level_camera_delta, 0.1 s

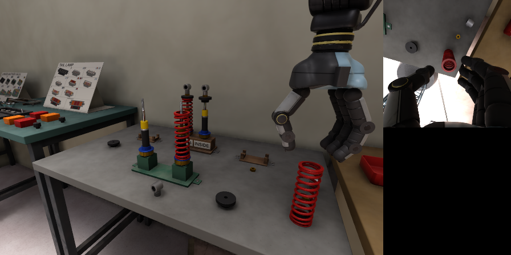R 247 153 378, -1 100 0, 98 1 -19, 60, tips 0 -42 176, 30 40 178, 0 41 178, -30 40 178. Camera 343, 0 30 95, 100 0 0

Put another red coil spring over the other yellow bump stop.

R506509496500500499501t500500500i500500500m500500500
